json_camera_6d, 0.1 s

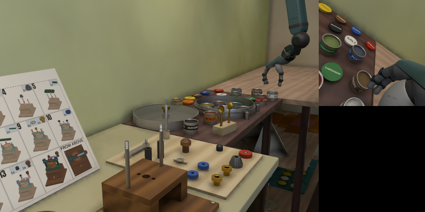R 553 -115 1573, 1 97 25, -59 -20 78, 60, tips 15 10 125, 24 84 125, 6 84 125. Base. Camera 1250, -1 -97 -26
{"arm": {"position": [0.553, -0.115, 1.573], "rotation": [-0.807, 0.158, -0.569, -0.590, -0.200, 0.782], "gripper": 0.060, "thumb": [0.015, 0.010, 0.125], "index": [0.024, 0.084, 0.125], "middle": [0.006, 0.084, 0.125]}, "base": [0.000, 0.000, 0.000]}

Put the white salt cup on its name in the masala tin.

{"arm": {"position": [0.555, -0.096, 1.578], "rotation": [-0.807, 0.157, -0.570, -0.591, -0.201, 0.781], "gripper": 0.060, "thumb": [0.015, 0.009, 0.124], "index": [0.024, 0.084, 0.125], "middle": [0.007, 0.085, 0.125]}, "base": [0.000, 0.000, 0.000]}
